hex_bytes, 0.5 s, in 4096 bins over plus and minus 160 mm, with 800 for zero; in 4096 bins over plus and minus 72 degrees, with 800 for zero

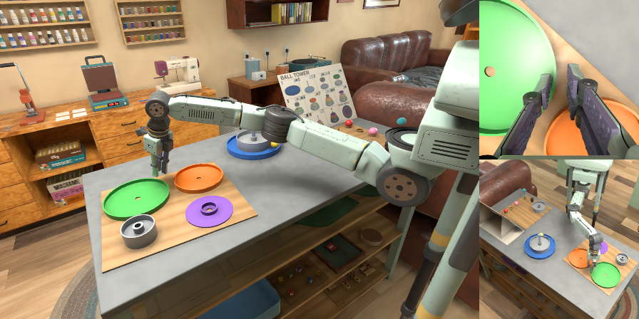R -310 460 787, -23 97 11, 41 -1 91, 20. Base. Camera 521, -3 48 87, 100 6 0

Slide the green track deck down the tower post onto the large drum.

8357A885A80E80E7FED5A800800800
